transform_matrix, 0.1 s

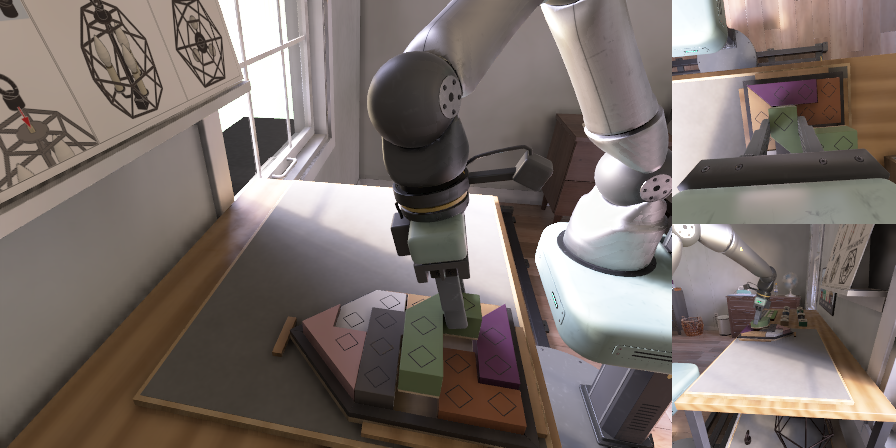R 348 382 90, -28 0 -96, 0 100 0, 38. Base. Camera 394 724 392, 21 -83 -53, -97 -23 -2
matrix: -0.960 -0.001 -0.279 0.348 -0.002 1.000 0.003 0.382 0.279 0.004 -0.960 0.090; gripper: 0.038
base: 0.000 0.000 0.000

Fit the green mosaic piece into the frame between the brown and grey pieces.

matrix: -0.962 -0.002 -0.272 0.349 -0.004 1.000 0.006 0.383 0.272 0.007 -0.962 0.085; gripper: 0.030
